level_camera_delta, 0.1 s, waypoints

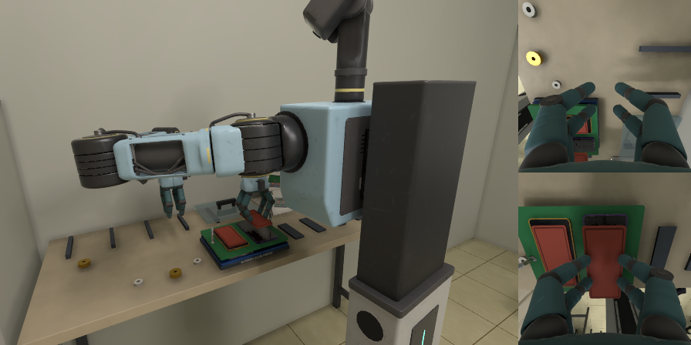R -18 369 828, 0 100 0, 88 0 48, 36, tips 18 -26 131, 19 26 131, -19 26 131, -19 -26 131. L -268 347 815, 1 100 0, -48 0 88, 26, tips 19 21 131, 19 -21 131, -19 -21 131, -19 21 131. Base. Camera 1267, 0 27 96, 100 1 0

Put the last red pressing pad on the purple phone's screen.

R501500502500500500485t500510498i500485496m500485496r500514496 L501500500500501501499t500500500i500500500m500500500r500500500 B500500500
